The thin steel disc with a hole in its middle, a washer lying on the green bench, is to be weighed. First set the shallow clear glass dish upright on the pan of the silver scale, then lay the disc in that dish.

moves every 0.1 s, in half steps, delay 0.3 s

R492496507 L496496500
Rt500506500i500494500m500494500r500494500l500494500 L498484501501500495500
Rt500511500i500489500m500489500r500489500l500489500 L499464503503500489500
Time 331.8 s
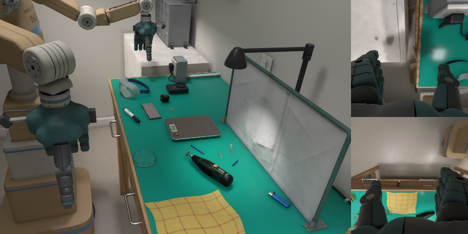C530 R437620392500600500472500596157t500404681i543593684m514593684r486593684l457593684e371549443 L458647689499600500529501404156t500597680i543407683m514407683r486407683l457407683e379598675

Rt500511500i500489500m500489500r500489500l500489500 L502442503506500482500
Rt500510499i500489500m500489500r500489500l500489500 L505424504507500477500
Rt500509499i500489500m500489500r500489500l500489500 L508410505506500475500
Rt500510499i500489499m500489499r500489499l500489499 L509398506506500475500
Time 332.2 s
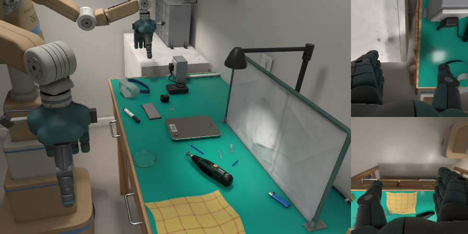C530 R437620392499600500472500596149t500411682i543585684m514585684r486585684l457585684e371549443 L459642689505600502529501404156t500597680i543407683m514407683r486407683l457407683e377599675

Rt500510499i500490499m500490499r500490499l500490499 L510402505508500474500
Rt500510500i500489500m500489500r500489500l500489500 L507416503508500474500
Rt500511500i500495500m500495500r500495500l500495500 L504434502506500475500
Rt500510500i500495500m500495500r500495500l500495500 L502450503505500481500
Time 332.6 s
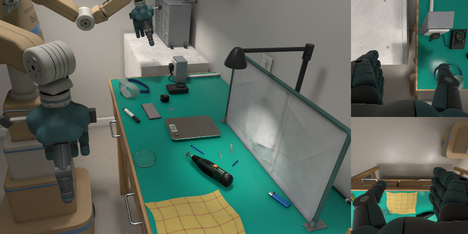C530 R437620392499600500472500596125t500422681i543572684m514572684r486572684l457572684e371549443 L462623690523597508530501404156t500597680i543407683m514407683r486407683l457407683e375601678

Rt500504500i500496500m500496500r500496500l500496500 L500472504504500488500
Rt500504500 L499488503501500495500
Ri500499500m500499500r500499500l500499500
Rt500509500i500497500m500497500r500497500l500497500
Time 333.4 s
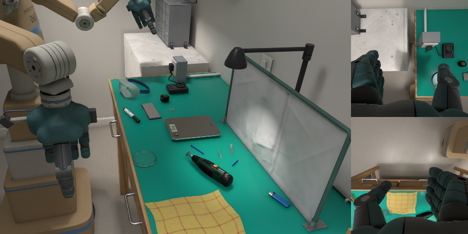C530 R437620392499600500472500596100t500436681i543562684m514562684r486562684l457562684e371549443 L464610690540591513530501404156t500597680i543407683m514407683r486407683l457407683e373601681

Ri500501500m500501500r500501500l500501500 L495496503
L495496503
hold
hold
hold
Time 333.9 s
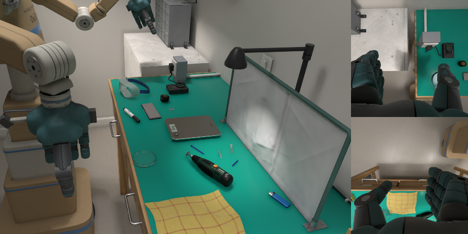C530 R437620392499600500472500596099t500437681i543561684m514561684r486561684l457561684e371549443 L463609691540591513530501404156t500597680i543407683m514407683r486407683l457407683e373601681

hold
R495496508501500497500
R503498512501498495500
R510498517503496493500
R517500525505494490500
R526502531508494486500
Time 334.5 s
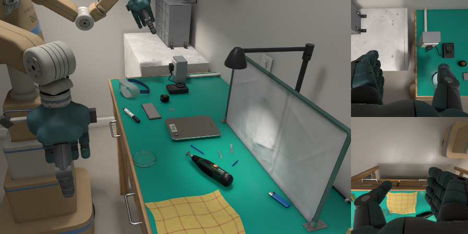C530 R437620392500600500472500596099t500436681i543561684m514561684r486561684l457561684e371549443 L463609691540591513530501404156t500597680i543407683m514407683r486407683l457407683e373601681

R531502535508494483500
R538502540511494479500 L496496500
R544500546513492478500
R550498551515492475500
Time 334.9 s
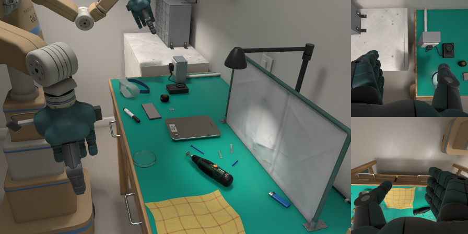C530 R443622396507600504468498595099t500436681i543561684m514561684r486561684l457561684e371549443 L463609691540591513530501404156t500597680i543407683m514407683r486407683l457407683e373601681

R557494559516492472500
R557490563516494469500
R561486566520494467500
R562480568520496464500
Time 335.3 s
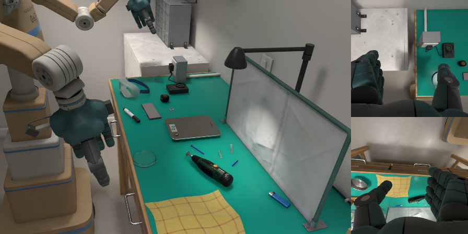C530 R454623405522597514462495593099t500436681i543561684m514561684r486561684l457561684e371551443 L463609691540591513530501404156t500597680i543407683m514407683r486407683l457407683e373601681

R566472570522498463500
R564464571524500462500
R563458569525504461500
R560452564528508462500
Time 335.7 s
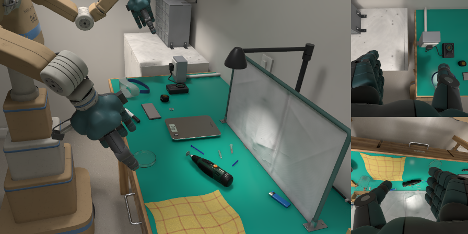C530 R469621419542587528457492590099t500436681i543561684m514561684r486561684l457561684e369553443 L463609691540591513530501404156t500597680i543407683m514407683r486407683l457407683e373601681

R558448556529510463500
R553444549529514463500
R548444541533518466500
R542444531535522469500
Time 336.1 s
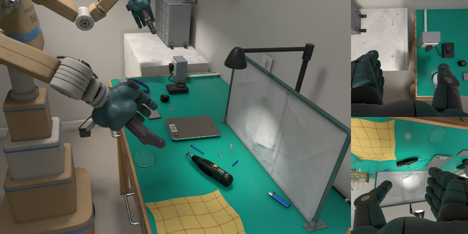C530 R485613433563566540457487589099t500436681i543561684m514561684r486561684l457561684e368554442 L463609691540591513530501404156t500597680i543407683m514407683r486407683l457407683e373601681

R538448519534524472500
R531456509535528476500
R525466499536532483500
R517480490538534489500
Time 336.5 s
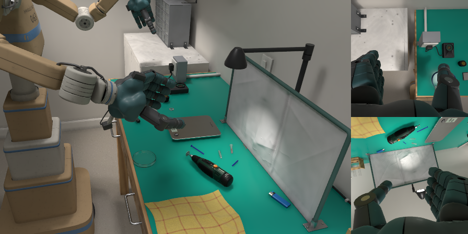C530 R497602442581539543464475590099t500436681i543561684m514561684r486561684l457561684e366557442 L463609691540591513530501404156t500597680i543407683m514407683r486407683l457407683e373601681

R510496485539536495500
R505512481539538502500
R499530479541538510500
R491548482544538518500
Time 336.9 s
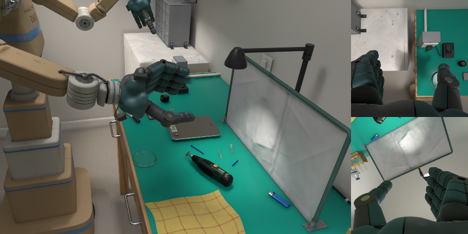C530 R505595441593518531480455587099t500436681i543561684m514561684r486561684l457561684e364561442 L463609691540591513530501404156t500597680i543407683m514407683r486407683l457407683e373601681

R487564487546540526500
R484570496545540531500
R483566506541538533500
R483558515538534535500
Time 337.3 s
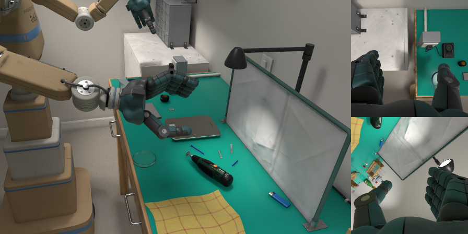C530 R507603436598519509507430571099t500436681i543561684m514561684r486561684l457561684e363565442 L463609691540591513530501404156t500597680i543407683m514407683r486407683l457407683e373601681

R486546520534530533500
R489534521531530532500
R490526522529530532500
R489520528528528530500
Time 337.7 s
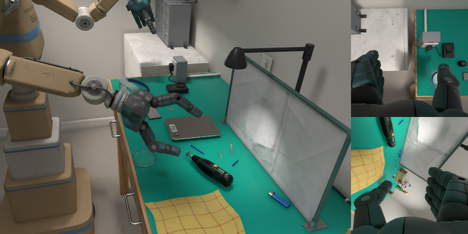C530 R506619434590542491542418539099t500436681i543561684m514561684r486561684l457561684e365570444 L463609691540591513530501404156t500597680i543407683m514407683r486407683l457407683e373601681

R483518534527526528500
R479514539525526529500
R477508542523524530500
R473504547522522529500
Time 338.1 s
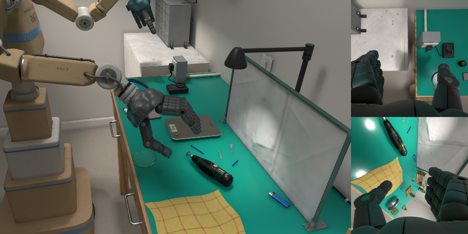C530 R505626438577561485563423512099t500436681i543561684m514561684r486561684l457561684e371574447 L463609691540591513530501404156t500597680i543407683m514407683r486407683l457407683e373601681

R468500548519518528500
R466494549518516529500
R466490549517516527500
R466486549514514527500
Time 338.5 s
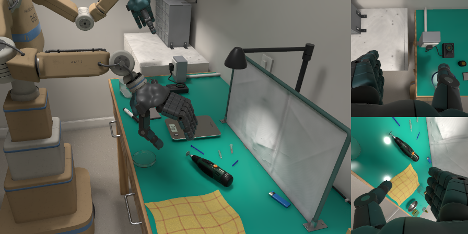C530 R500630448557581485579441483099t500436681i543561684m514561684r486561684l457561684e378577450 L463609691540591513530501404156t500597680i543407683m514407683r486407683l457407683e373601681

R464484545514512527500
R463480543511512526500
R464478541509510523500
R466476537508508521500
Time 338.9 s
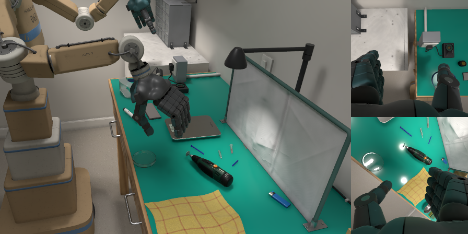C530 R493629459538592490586461467099t500436681i543561684m514561684r486561684l457561684e385578454 L463609691540591513530501404156t500597680i543407683m514407683r486407683l457407683e373601681

R469476533507506519500
R471478529504506518500
R473478526503504517500
R474478523504504514500
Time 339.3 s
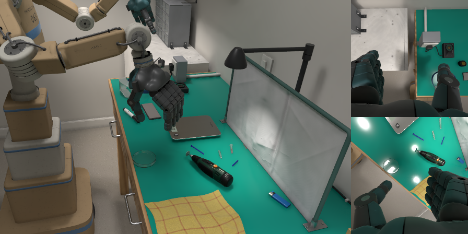C530 R486626468521598495588479458099t500436681i543561684m514561684r486561684l457561684e391578458 L463609691540591513530501404156t500597680i543407683m514407683r486407683l457407683e373601681

R476480519503504512500
R480482517502502511500
R484484512501502509500
R486488508501502506500
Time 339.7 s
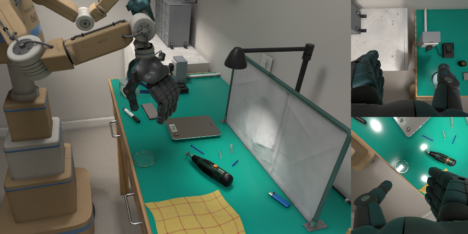C530 R480622473509600498588491454099t500436681i543561684m514561684r486561684l457561684e395578461 L463609691540591513530501404156t500597680i543407683m514407683r486407683l457407683e373601681

R490490506
hold
hold
hold
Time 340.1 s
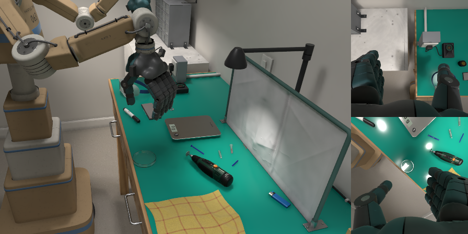C530 R477619476502600499588497453099t500436681i543561684m514561684r486561684l457561684e397578462 L463609691540591513530501404156t500597680i543407683m514407683r486407683l457407683e373601681

hold
R496496500500500500500
R492494502
R492492502
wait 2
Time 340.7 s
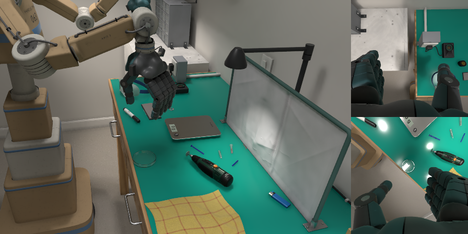C530 R477619476501600499588499452099t500436681i543561684m514561684r486561684l457561684e397577462 L463609691540591513530501404156t500597680i543407683m514407683r486407683l457407683e373601681

hold
R497500502 L497500502
R496508500e513520513 L497510502e507508496
R496520500e513534513 L497522502e507522496
R496532500e513546513 L497534502e507534496
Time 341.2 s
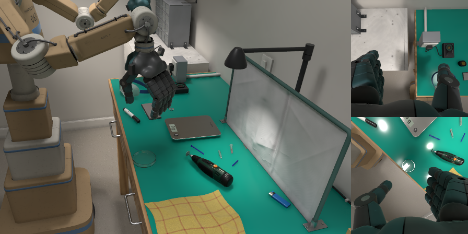C530 R476619477501600499588499453099t500436681i543561684m514561684r486561684l457561684e397577462 L463609691540591513530501404156t500597680i543407683m514407683r486407683l457407683e373601681

R497542502500500500500e513552513 L497542502e506540494
R494552501e510556513 L497552502e502546492
R494546501e509552511 L496548500e503544493
R496536500e512548512 L496540500e507538496
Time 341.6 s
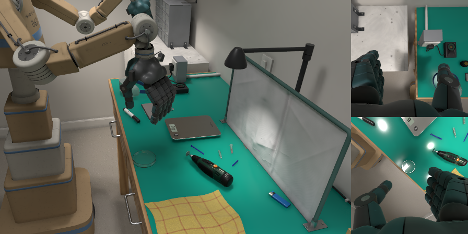C530 R476625477501600499588499453099t500436681i543561684m514561684r486561684l457561684e397582462 L463615691540591513530501404156t500597680i543407683m514407683r486407683l457407683e373606681

R496534500e512548512 L497536502e509538495
R496536500e512550512 L497538502e510538497
R497542502e512552512 L497542502e507542496
R497542502e512552512 L498542501e507540496
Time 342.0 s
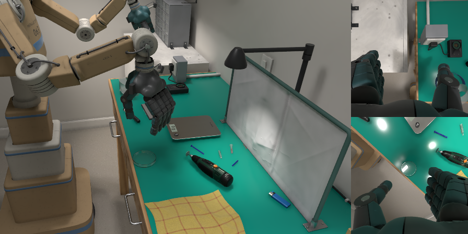C530 R476635477501600499588499453099t500436681i543561684m514561684r486561684l457561684e397592462 L463626691540591513529501404156t500597680i543407683m514407683r486407683l457407683e372617681

R496540500e512550512 L498542501e507540496
R496534500e511546510 L497538502e508538498
R496536500e511548510 L496538500e508538498
R497538502e511548510 L497538502e508538498
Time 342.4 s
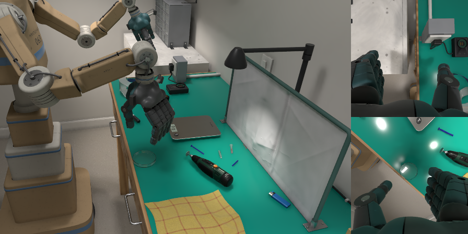C530 R476645477501600499588499453099t500436681i543561684m514561684r486561684l457561684e397601462 L463636691540591513530501404156t500597680i543407683m514407683r486407683l457407683e372626681

R497538502e511548510 L497538502e507538496
R496534500e511546510 L497536502e508538498
R496530500e511544507 L496532500e511536498
R496522500e514540508 L498524501e513532499
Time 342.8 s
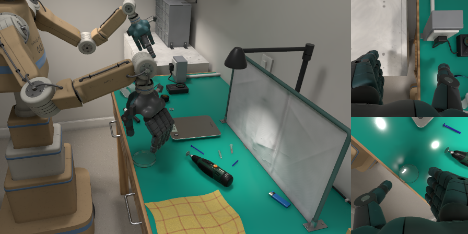C530 R476654477501600499588499453099t500436681i543561684m514561684r486561684l457561684e397610461 L463645691540591513530501404156t500597680i543407683m514407683r486407683l457407683e373635681

R498510501 L498512501e511516498
L497502502
R496496500
hold
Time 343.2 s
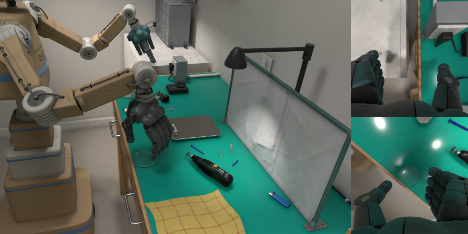C530 R476661477501600499588499453099t500436681i543561684m514561684r486561684l457561684e397618461 L463652691540591513530501404156t500597680i543407683m514407683r486407683l457407683e373644682

hold
hold
R496512500
R492526498
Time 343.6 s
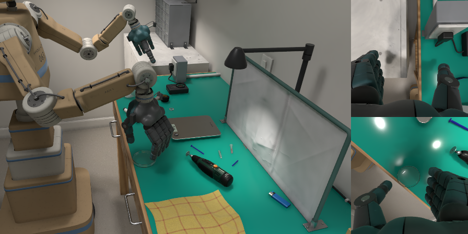C530 R476661477501600499588499453099t500436681i543561684m514561684r486561684l457561684e397618461 L463651691540591513530501404156t500597680i543407683m514407683r486407683l457407683e374644682

R492542498
R492546498
R495544499
R496532500
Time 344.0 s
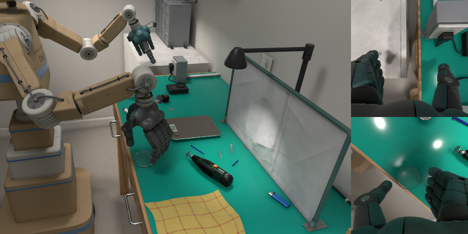C530 R476665476501600499588499453099t500436681i543561684m514561684r486561684l457561684e396620461 L463652691540591513530501404156t500597680i543407683m514407683r486407683l457407683e374644682

R496520500
R496508500
hold
Rt500499500
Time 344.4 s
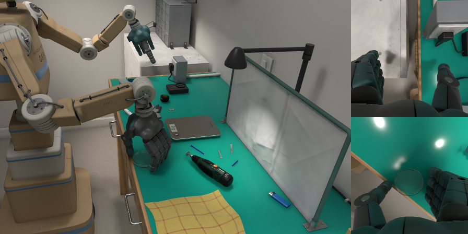C530 R475674476501600499588499453099t500436681i543561684m514561684r486561684l457561684e394625461 L463652691540591513530501404156t500597680i543407683m514407683r486407683l457407683e374644682

hold
R497502502
Rt500502500i500497500m500497500r500497500l500497500
Rt500508500i500492500m500492500r500492500l500492500
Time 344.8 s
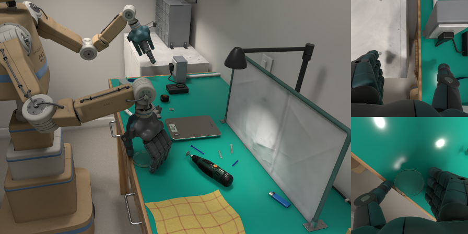C530 R475675476500600500588500452099t500436681i543561684m514561684r486561684l457561684e395625462 L463652691540591513530501404156t500597680i543407683m514407683r486407683l457407683e374644682

Rt500512500i500488500m500488500r500488500l500488500
Ri500488500m500488500r500488500l500488500
R497502499t500512500i500495500m500495500r500495500l500495500
Rt500511500i500495500m500495500r500495500l500495500
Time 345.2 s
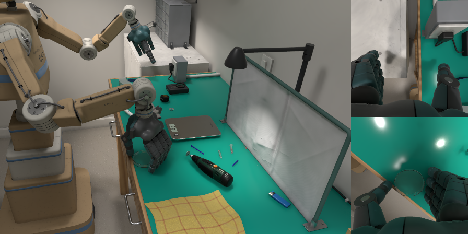C530 R475675476500600500588500453094t500437680i543557684m514557684r486557684l457557684e395625462 L463652691540591513530501404156t500597680i543407683m514407683r486407683l457407683e374644682

Rt500501500i500499500m500499500r500499500l500499500
Rt500503500i500498500m500498500r500498500l500498500
Rt500506500i500497500m500497500r500497500l500497500
Rt500508500
R497500499i500497500m500497500r500497500
R497488499t500509500l500497500
R497472499i500497500
R495450503498500492500
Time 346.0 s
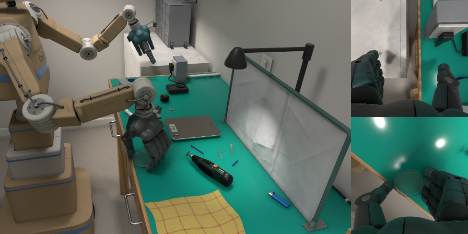C530 R475675476500600500588500453081t500442680i543549684m514549684r486549684l457549684e395625462 L463652691540591513530501404156t500597680i543407683m514407683r486407683l457407683e374644682

R496432505494500487500
R502418515493496481500
R513416529493492481500
R529440552493488485500
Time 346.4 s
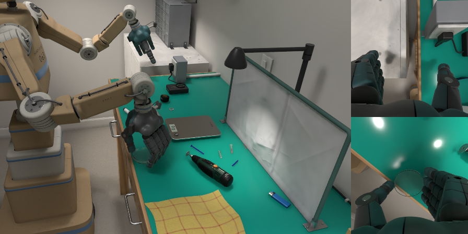C530 R475668476504600498588496453080t500443680i543549684m514549684r486549684l457549684e394622460 L463652691540591513529501404156t500597680i543407683m514407683r486407683l457407683e374644682

R546468572498484492500
R555488583500482496500
R555494586501482497500
R552496585499484498500
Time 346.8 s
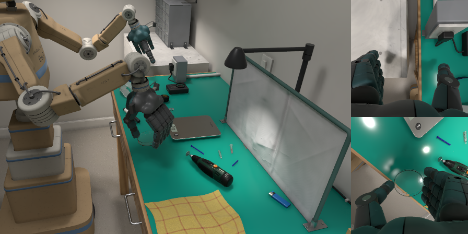C530 R480654484516598494590483459080t500443680i543549684m514549684r486549684l457549684e395616459 L463652691540591513530501404156t500597680i543407683m514407683r486407683l457407683e373644682

R551494584499484498500
R552494585500482500500
R554496584500482500500
R554496584500484500500
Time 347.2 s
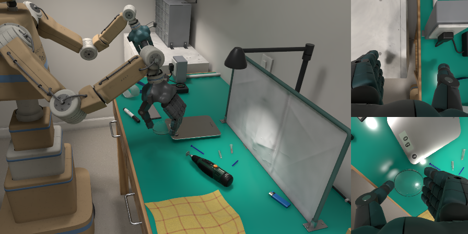C530 R493654502518598496594482471080t500443680i543549684m514549684r486549684l457549684e410626477 L463652691540591513530501404156t500597680i543407683m514407683r486407683l457407683e374645682

R553498583499484503500
R551504579499484505500
R547514574499482505500m500496500r500496500
R535530554500482507500
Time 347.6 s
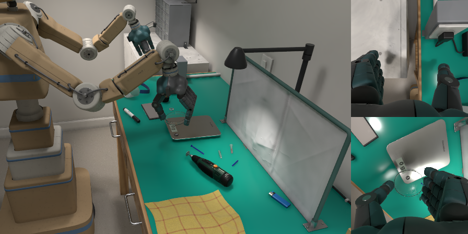C530 R505654520516599499597484483080t500443680i543549684m514549684r486549684l457549684e422627498 L463652691540591513530501404156t500597680i543407683m514407683r486407683l457407683e374645682

R520542532498484508500
R507540512499488510500
R501530502500490512500
R498514497500494507500
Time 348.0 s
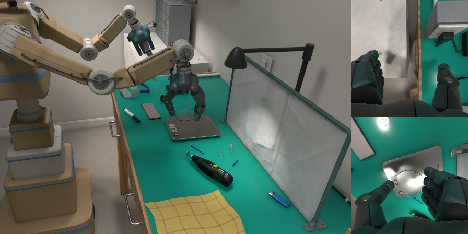C530 R515659534508600500600492496080t500443680i543549684m514549684r486549684l457549684e431620517 L463652691540591513530501404156t500597680i543407683m514407683r486407683l457407683e374645682

hold
R493496500
hold
R493498500
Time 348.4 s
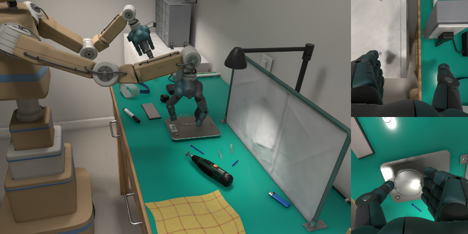C530 R516665535501600500600499503080t500443680i543549684m514549684r486549684l457549684e433614523 L463652691540591513530501404156t500597680i543407683m514407683r486407683l457407683e374645682

R496506498
R498514497
R496518498
R495518499
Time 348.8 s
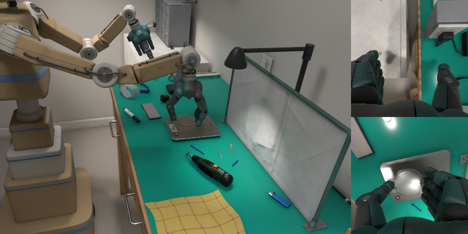C530 R516665534502600500600498502080t500443680i543549684m514549684r486549684l457549684e433615523 L463652691540591513530501404156t500597680i543407683m514407683r486407683l457407683e374645682

R493512500
R493504500
hold
hold
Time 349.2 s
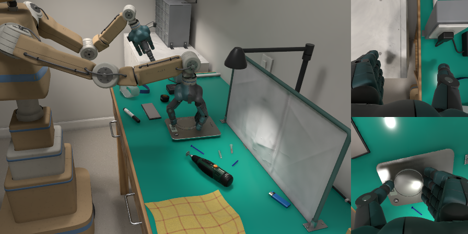C530 R516670534501600500600499502080t500443680i543549684m514549684r486549684l457549684e433616523 L463652691540591513530501404156t500597680i543407683m514407683r486407683l457407683e374645682

R494496501t500504500i500498500m500498500r500498500l500498500
R496494500t500499500i500499500m500499500r500499500l500499500
R503490501499500491500i500501500m500501500r500501500l500501500
R512486500500500484500t500498500i500502500m500502500r500502500l500502500
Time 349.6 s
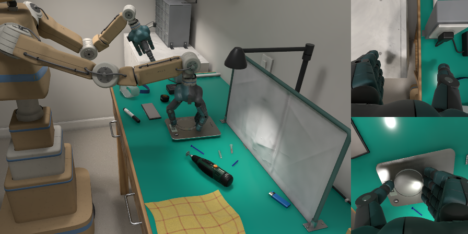C530 R516670534501600500600499502080t500443680i543549684m514549684r486549684l457549684e433615524 L463652691540591513530501404156t500597680i543407683m514407683r486407683l457407683e374645682

R514486501501500483500t500498500i500503500m500503500r500503500l500503500
R514486501502500485500t500497500i500504500m500504500r500504500l500504500
R515488502501500486500t500494500i500509500m500509500r500509500l500509500
R517488501500500488500t500495500
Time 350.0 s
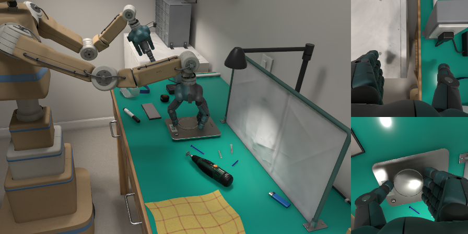C530 R519669534508600500600492503083t500441680i543550684m514550684r486550684l457550684e432618522 L463652691540591513530501404156t500597680i543407683m514407683r486407683l457407683e374645682

R518490503500500488500
R515488502500500488500
R505484501t500499500
R498476501
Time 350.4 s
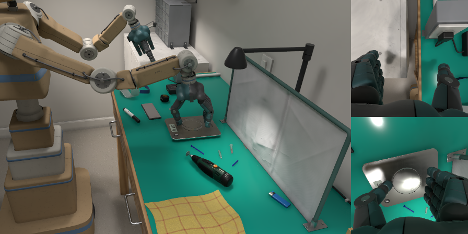C530 R524667534518598500598482503095t500437680i543558684m514558684r486558684l457558684e431620521 L463652691540591513530501404156t500597680i543407683m514407683r486407683l457407683e374645682

R493464504501500502500t500501500
R492454507500500507500
R489456513500502512500
R485466518500500512500
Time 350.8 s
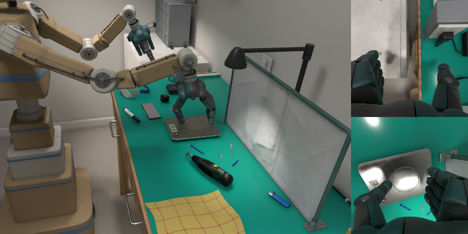C530 R526664534521598500598479503097t500436680i543559684m514559684r486559684l457559684e431620520 L463652691540591513530501404156t500597680i543407683m514407683r486407683l457407683e374645682

R485482514
hold
hold
hold
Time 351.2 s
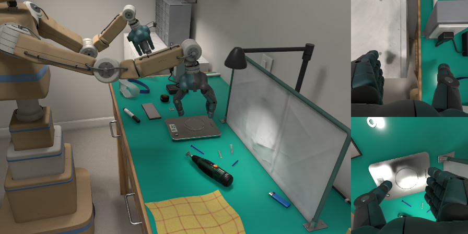C530 R525657537514599501599486503097t500437680i543559684m514559684r486559684l457559684e434611524 L463652691540591513530501404156t500597680i543407683m514407683r486407683l457407683e374645682

R487494513501500502500t500503500i500498500m500498500r500498500l500498500
R478494530503500505500t500508500i500492500m500492500r500492500l500492500
R469496545504500507500t500512500i500489500m500489500r500489500l500489500
R463496555506500506500t500512500i500489500m500489500r500489500l500489500
